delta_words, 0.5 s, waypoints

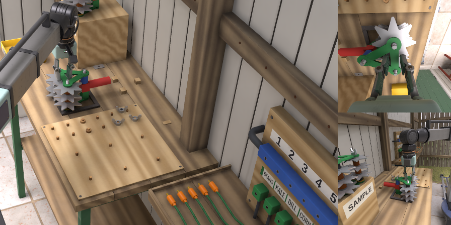R -250 1096 1558, -2 100 1, -88 -2 -48, 27. Base. Camera 1184, 6 62 79, 100 -10 0

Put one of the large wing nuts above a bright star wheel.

R right 5 up 20 near 5 ccw 5 close 1 B501500500
